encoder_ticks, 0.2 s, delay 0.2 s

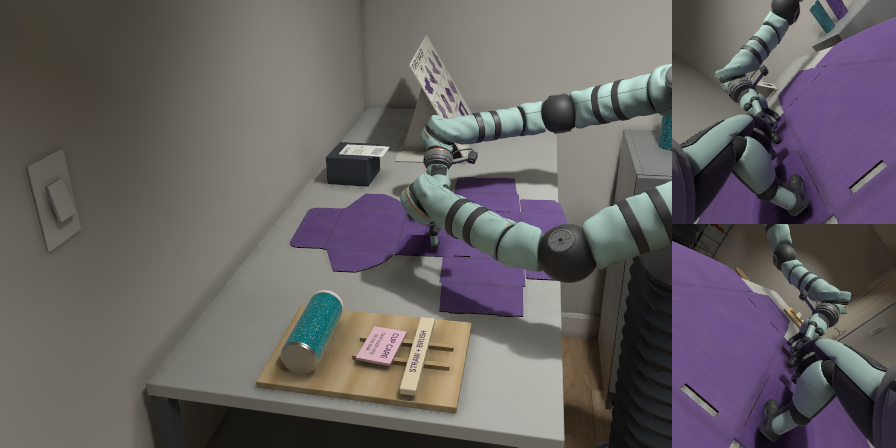R joints 66 42 -49 61 141 -82 -53, 578 -120 15, -1 28 -96, -4 96 28, 34, tips 13 7 91, 13 69 91, 5 37 63. L joints 65 23 -39 62 115 -76 -37, 575 -20 15, 1 -27 -96, -3 96 -27, 33, tips 13 -8 91, 13 -69 91, 5 -37 62. Torso joints 223. Base. Camera 435 1306 666, 23 -88 -42, -97 -23 -5
2794,2521,1490,2743,3655,1116,1448,34,13,7,91,13,69,91,5,37,63,2791,2306,1599,2750,3355,1187,1627,33,13,-8,91,13,-69,91,5,-37,62,223,0,0,2048

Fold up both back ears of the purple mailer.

2834,2561,1460,2791,3668,1116,1500,32,13,8,90,12,69,91,5,37,62,2822,2336,1588,2795,3363,1159,1700,32,13,-8,90,13,-69,91,6,-37,63,223,0,0,2048
